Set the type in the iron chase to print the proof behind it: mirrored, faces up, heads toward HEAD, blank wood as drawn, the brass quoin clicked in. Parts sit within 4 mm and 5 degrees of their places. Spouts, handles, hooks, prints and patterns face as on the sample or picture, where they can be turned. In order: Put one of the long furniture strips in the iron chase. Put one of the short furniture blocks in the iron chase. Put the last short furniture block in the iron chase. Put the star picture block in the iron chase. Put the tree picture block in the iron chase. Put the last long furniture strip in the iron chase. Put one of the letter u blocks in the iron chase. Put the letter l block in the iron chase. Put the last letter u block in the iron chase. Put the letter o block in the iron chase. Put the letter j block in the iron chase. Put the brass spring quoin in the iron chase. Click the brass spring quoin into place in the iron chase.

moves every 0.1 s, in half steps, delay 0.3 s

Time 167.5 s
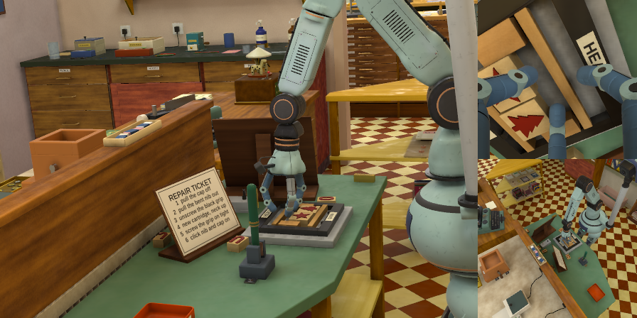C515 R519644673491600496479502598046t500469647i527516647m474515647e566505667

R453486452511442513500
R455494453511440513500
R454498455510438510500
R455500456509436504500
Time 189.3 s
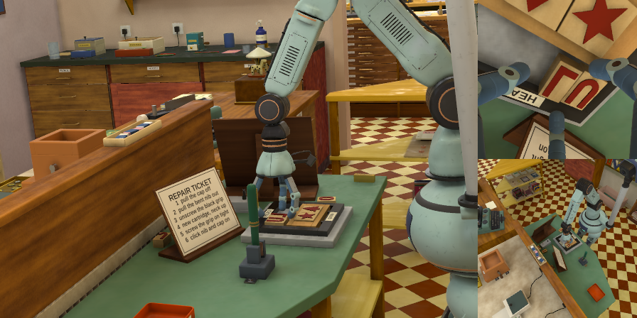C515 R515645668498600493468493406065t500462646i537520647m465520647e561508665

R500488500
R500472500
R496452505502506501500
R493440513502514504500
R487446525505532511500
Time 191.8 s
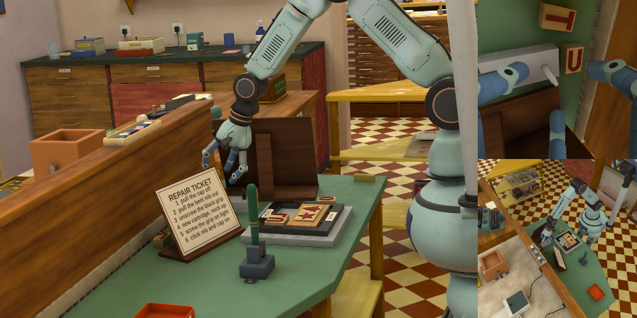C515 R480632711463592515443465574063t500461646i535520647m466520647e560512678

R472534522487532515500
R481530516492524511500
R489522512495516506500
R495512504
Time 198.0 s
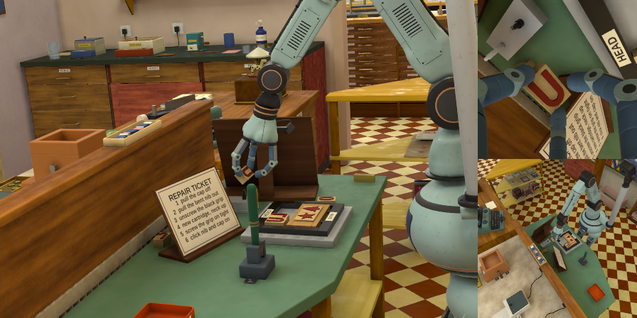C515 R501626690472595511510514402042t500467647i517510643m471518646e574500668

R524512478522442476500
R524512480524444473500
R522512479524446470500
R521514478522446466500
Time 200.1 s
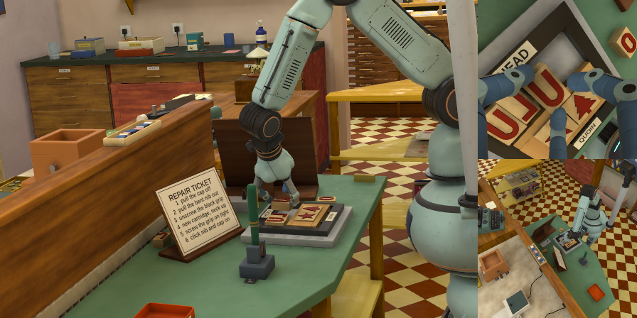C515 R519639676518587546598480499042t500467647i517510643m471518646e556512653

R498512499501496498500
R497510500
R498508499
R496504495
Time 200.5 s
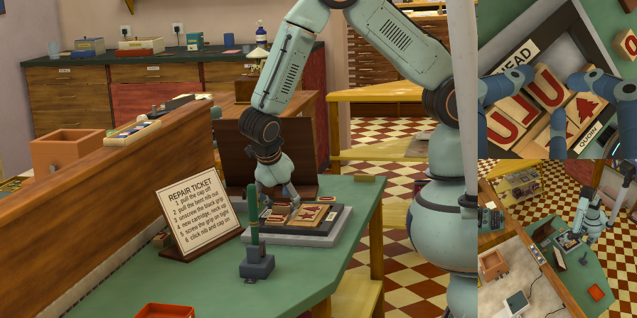C515 R519642676518586547598478502042t500467647i517510643m471518646e554514652

R497502490
R499500492
R500500497
hold
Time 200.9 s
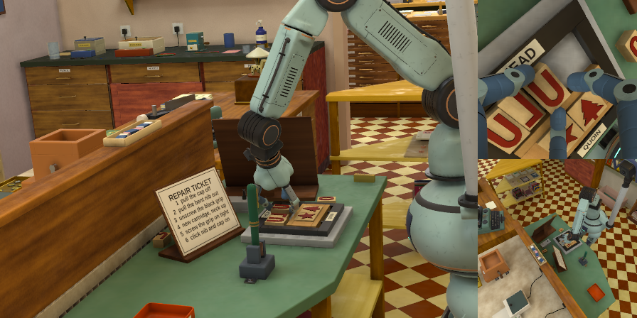C515 R518643675518586547598478503042t500467647i517510643m471518646e553515652

hold
Rt500508498m507492498
Rt500503499m502497499
Rt500499500i501501500m499500500
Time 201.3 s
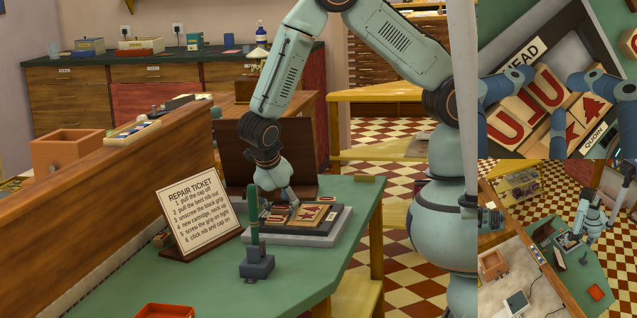C515 R518643674518586547598478503042t500467647i517510643m471518646e552515651

Rt500496500i503502500m497501500
Rt500495500i505503501m496502500
Rt500493500i513507502m494502500
Rt500497500i513507503m497501500
Ri511506502m499499500
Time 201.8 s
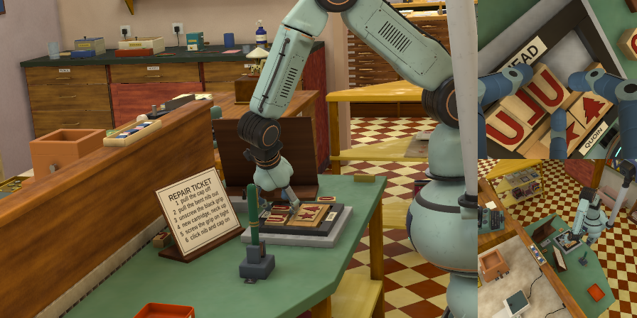C515 R518643674518586547598478503049t500463647i519511643m468520647e552515651

Rm501499500
Ri504502501
hold
hold
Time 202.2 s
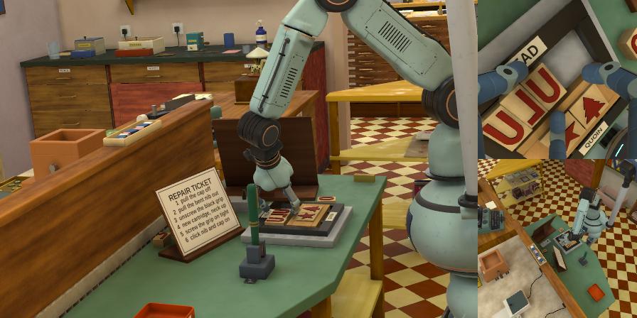C515 R518643674518586547598478503062t500460647i532518646m465520647e552515651

R500486500t500499500i502501500m499500500
R500470500
R503452502496504505500
R509442509492508511500
R517452517482520522500
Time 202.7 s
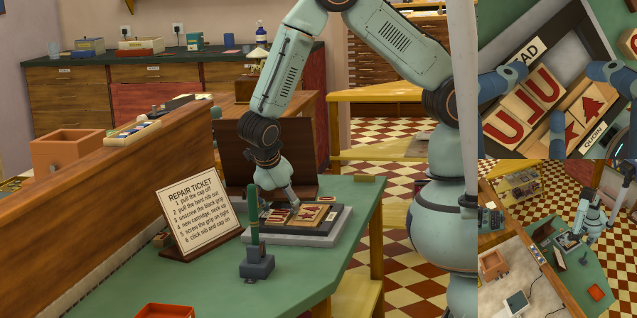C515 R518641674518586547598478503064t500460647i535520647m465520647e554513651

R524470525474532533500
R528488530470540535500
R533500533470546535500
R534508535473552530500
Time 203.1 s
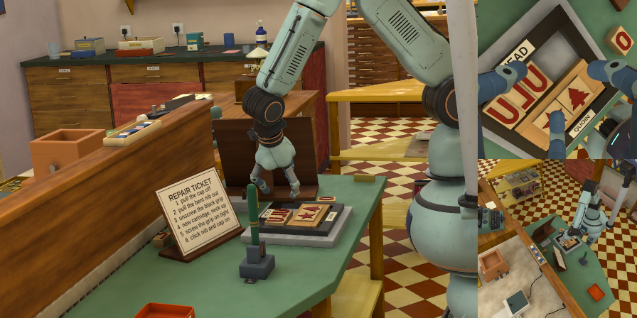C515 R520631676513591540599487496065t500459647i535520647m465520647e564505655

R536510536475556524500
R539514538480560518500
R540516541485564511500
R538518542486566505500
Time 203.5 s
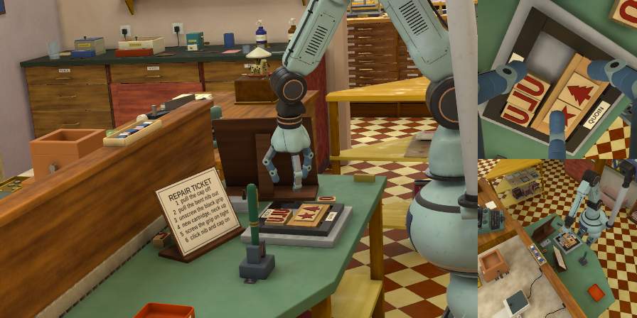C515 R526631682498598517592509462066t500459647i535520646m465520647e577498663

R537518544489564502500
R539520545493566500500
R539520545494566498500
R536522546495562496500
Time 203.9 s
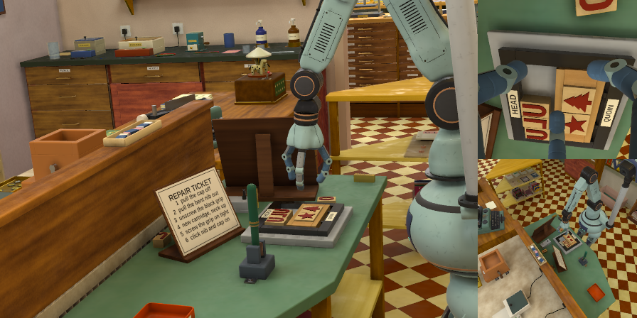C515 R535634691493600506563509423066t500459647i535520646m465520647e581497669

R533524543499556494500
R528526537499548494500
R522526528500538497500
R516522519501526498500
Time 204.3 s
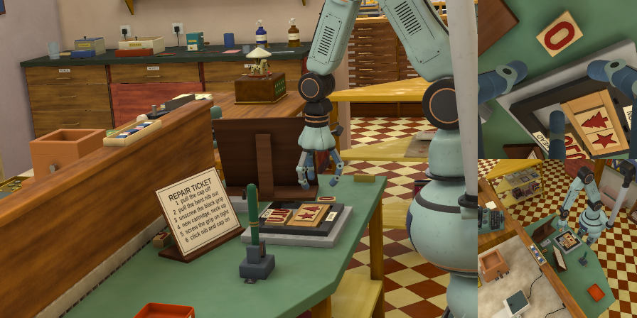C515 R544639701496600503518504402066t500459647i535520646m465520647e580499676

R509518511500516497500
R504510505500508497500
R502504501
hold
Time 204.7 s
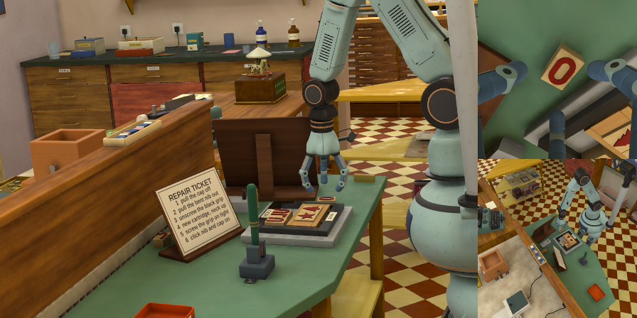C515 R549644707499600503488503401066t500459647i535520646m465520647e577502681

hold
R500510500
R503520500
R501524498
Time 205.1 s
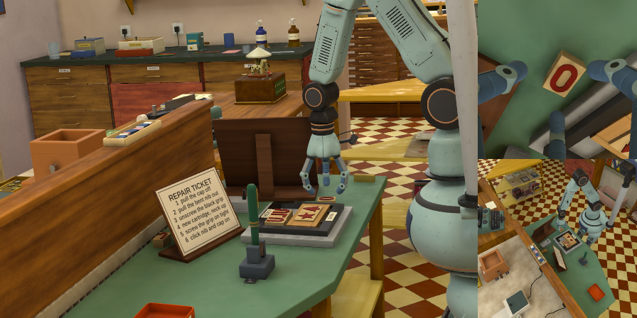C515 R549646708501600503484503401066t500459647i535520646m465520647e575503683

R501524498
R500520500
R500514500
hold
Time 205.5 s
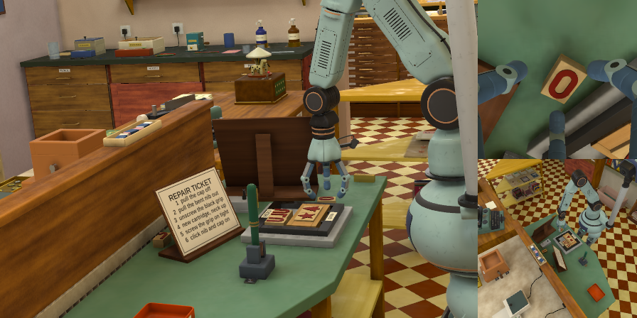C515 R550649708501600503485503401066t500459647i535520646m465520647e573505685

hold
R500500500
hold
Rt500506500i495497500m505497500
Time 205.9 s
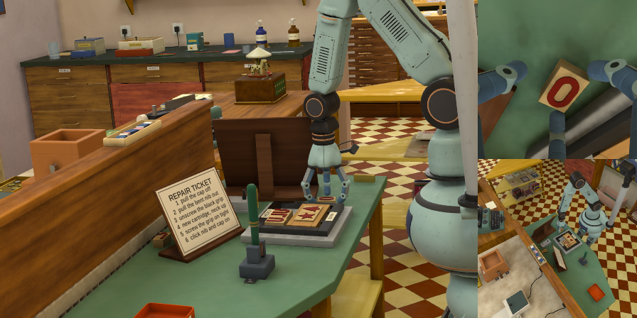C515 R549652708501600503485503401066t500459647i535520646m465520647e571508686

Rt500512500i490494500m511494500
Rt500512500i490494500m511494500
Rt500512500
Rt500512500i501502499m499502499
Rt500512500m499502499
Rt500500499i493498498m507498498
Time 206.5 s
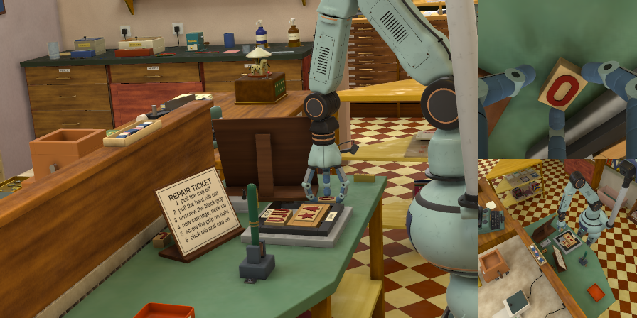C515 R549652708501600503485503401050t500469647i531516647m470516647e571508686

Rt500499498i488494498m513494497
Rt500502497i484492496m516491495
hold
hold
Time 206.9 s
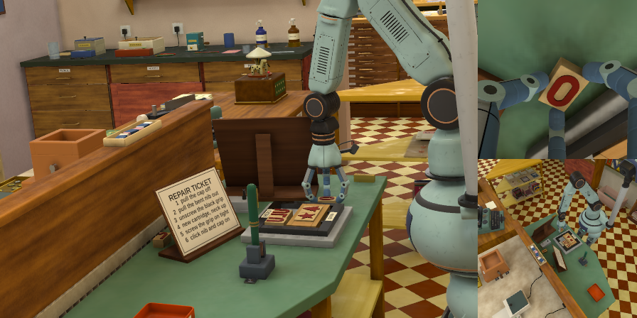C515 R550652708501600503485503401043t500481647i531517646m470517647e571508686

Rm515496496
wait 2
R500488500
R500474500
R496458495
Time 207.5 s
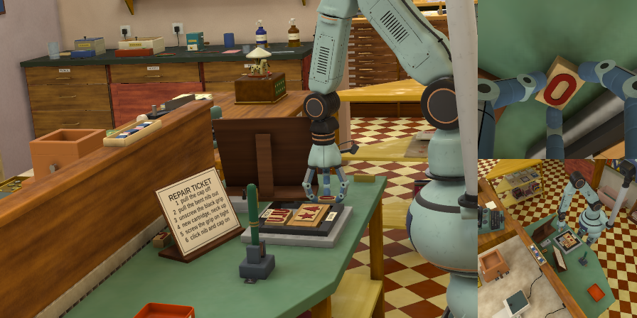C515 R549652708501600503485503401041t500480645i530514647m471513647e571508686

R490444490500502503500
R475434477501504506500m516497496
R459434461503508507500
R436456442501512508500t500503498m516497495
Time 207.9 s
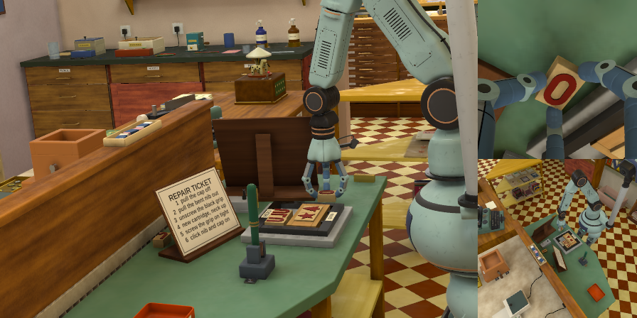C515 R549647707501600503485503401041t500480645i530514647m471513647e575504683

R420482430498514506500
R419498432496514499500
R427506437493512493500t500503499
R442518451494508491500
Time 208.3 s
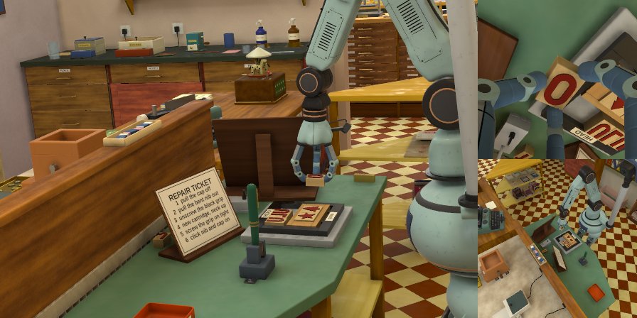C515 R538634697495600505477504403041t500480645i530513647m471513647e580498671

R457528464496506492500
R477530481496504495500
R492524494i485497496
R500512500500502500500
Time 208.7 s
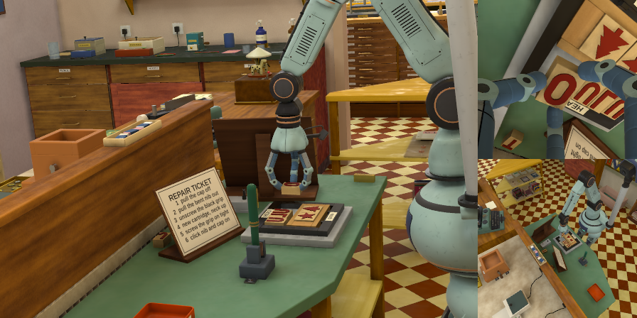C515 R524635686500600502470502405041t500479645i530513647m472513647e572502669

hold
hold
hold
R500506500499500502500
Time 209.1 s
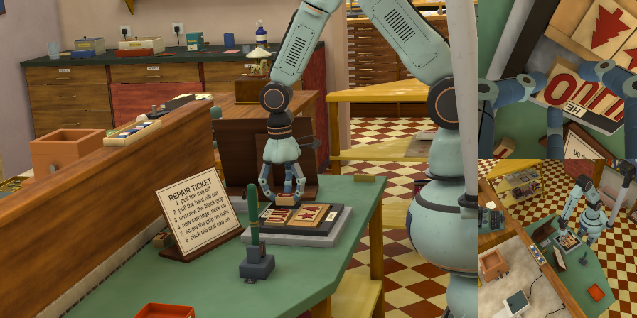C515 R521640683503600501468502405041t500479645i530513647m472513647e566505669

R500510500
R500512500
R500512500500502500500
R500512500
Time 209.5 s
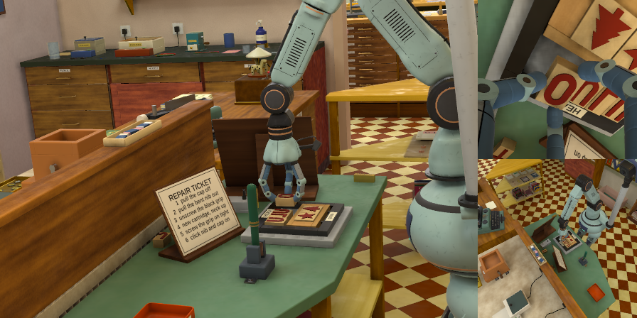C515 R521641683502600501468501405041t500480645i530513647m472513647e566505669

R500510500499502502500
R500508500
R498508499
R496506495t500502499i484497496
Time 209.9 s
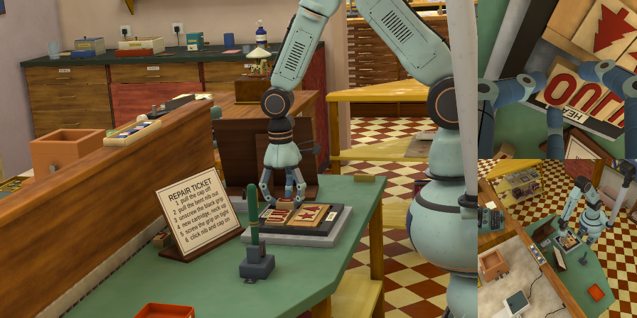C515 R521644683502600501467501406041t500480645i530513647m472513647e564507670

R494502491
hold
R500500497
hold
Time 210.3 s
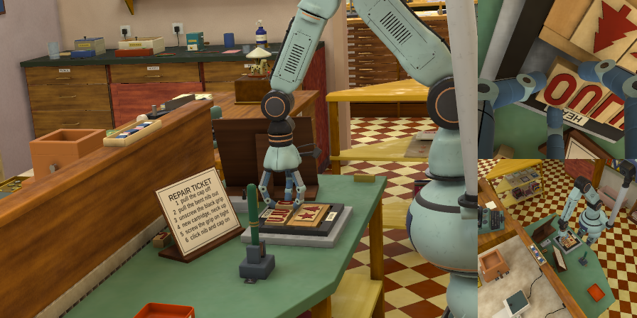C515 R521645682501600500466501406041t500479645i530513647m472513647e563508670

hold
Ri488497497m512497497
Rt500501500i496499499m504499499
Rt500499500i501501500m499501500
Rt500497500i503502500m497502500
Rt500495500i504503500m496503500
Rt500485501i508507499m492507499
Rt500485502i504505500m496505500
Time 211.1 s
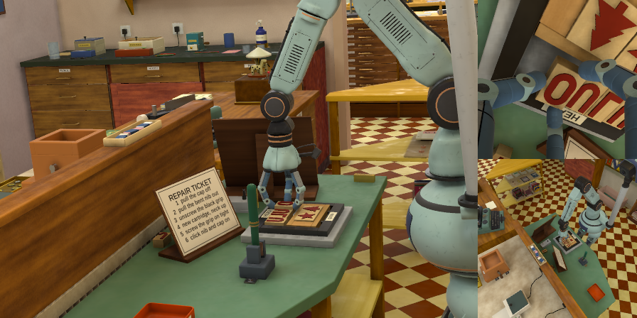C515 R520645682501600500466501406043t500479645i531514647m470513647e563508670

Ri500503500m499503500
Ri497500500
Rt500498500i497500500
hold
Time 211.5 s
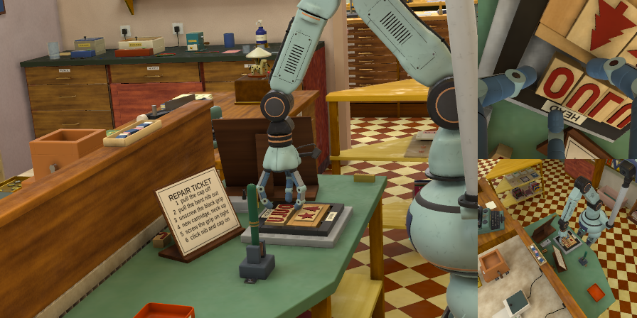C515 R520645682501600500466501406062t500466646i537519647m464519647e563508670

hold
R500488500t500511500i490494500m510495500
R500476500t500503499i496498499m505498499
R497458500502500501500t500503500i497498500m504498500
R491446506502498504500t500504500i496498500m505497500
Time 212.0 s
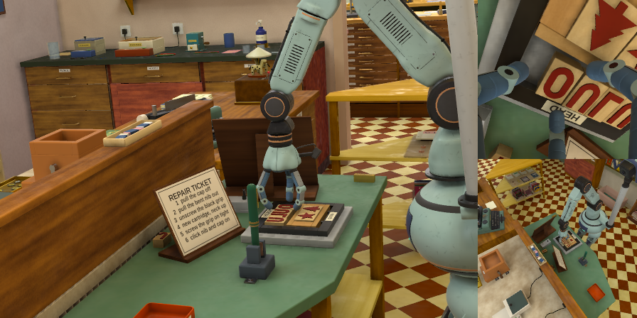C515 R520645682501600500466501406063t500461647i535520647m465519647e563508670

R469444519503494512500t500504500i496498500m504498500
R444450534506490522500t500505500i496498500m504498500
R424464544510488527500i497498499m504498499
R411478552511486530500t500506498i493496497m508495497
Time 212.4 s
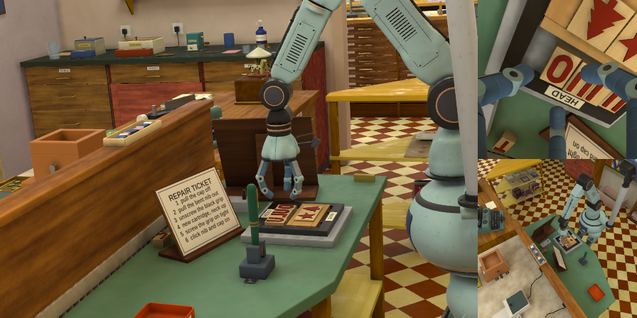C515 R519637682500600501467501406050t500467646i529517647m472516647e569503668

R403490549510482527500t500501499i498499499m503498499
R401498545512480521500t500499501i501500501m498501501
R398506532511478515500
R393514522509474511500
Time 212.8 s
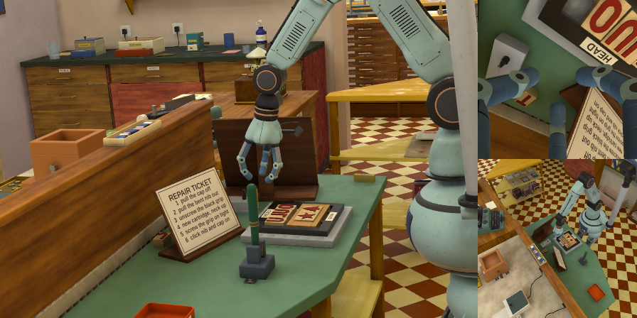C515 R503628692481598506475501403038t500473646i524514645m478513646e571502670

R393522509505470506500
R394528497500468503500
R401532476493470500500
R411536453485470497500
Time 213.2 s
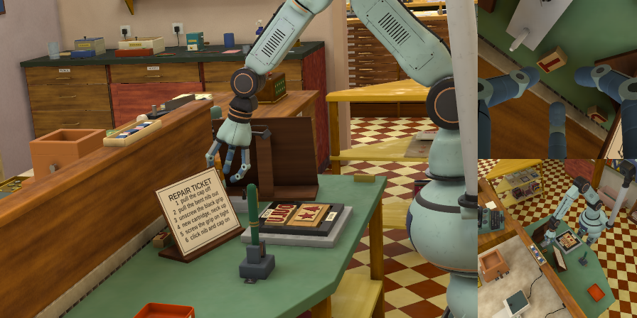C515 R481629699468594509492507401040t500472647i524514646m476514647e561510673

R431536428477472494500
R451532411473474493500
R462526406474472496500
R468524411478470499500
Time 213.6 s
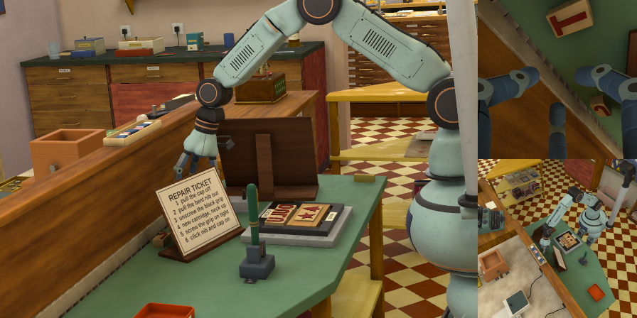C515 R459635695468595497515502401040t500471647i524514646m476514647e547525676

R475524428483472503500
R481522444488476503500
R487518463493484503500
R492514477496492502500
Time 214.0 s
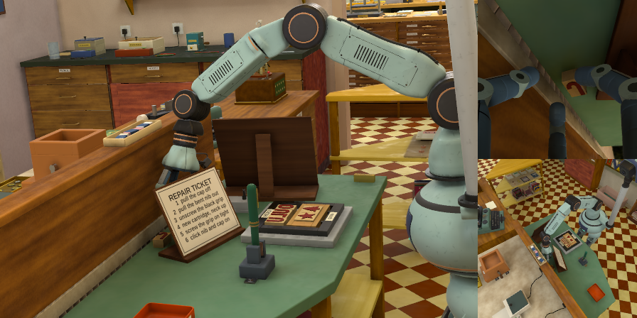C515 R450641675475593475535484408040t500472647i524514646m476514647e538537674

R497508488
R500502497499498502500
hold
hold
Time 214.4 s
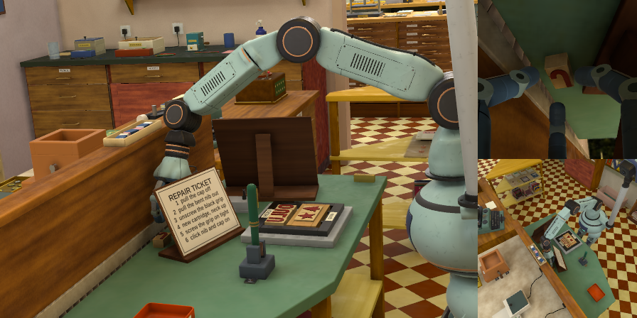C515 R447645666477591466546480414040t500472647i524514646m476514647e534544672

R487510481
R477520464501500498500
R482524470
R492518487
